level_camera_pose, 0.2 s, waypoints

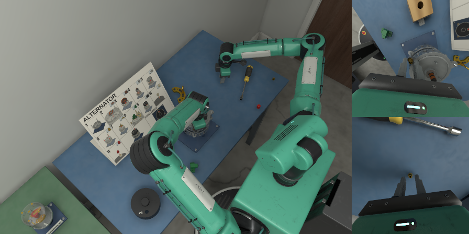R 223 1270 972, 0 100 0, 5 0 -100, 26. L 61 1140 602, 1 100 1, -31 0 95, 18. Camera 1306, -2 87 50, 100 2 0
R556817493500600500505500400026 L515785400501600501469500595018

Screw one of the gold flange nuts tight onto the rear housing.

L515785401501600500470500595000
